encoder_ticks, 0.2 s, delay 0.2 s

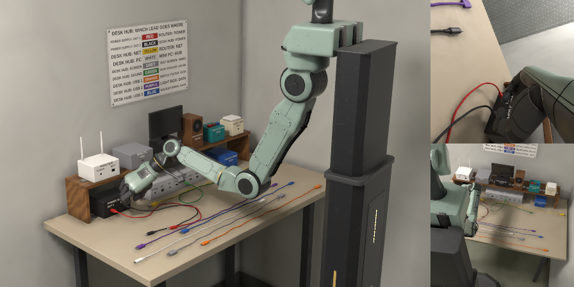R joints -2 20 85 35 -69 -94, 722 123 840, 56 -6 -83, 14 99 2, 4, tips 22 39 129, 24 74 130, 8 52 89, -14 49 80. Torso joints 644. Base. Camera -765 1601 1760, 56 -76 -32, -80 -59 0
2030,2272,3016,2442,1264,978,4,22,39,129,24,74,130,8,52,89,-14,49,80,644,0,0,2048

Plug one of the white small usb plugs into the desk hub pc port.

1962,2207,3146,2310,1238,1250,7,22,38,129,24,75,130,8,52,89,-14,48,79,644,0,0,2048
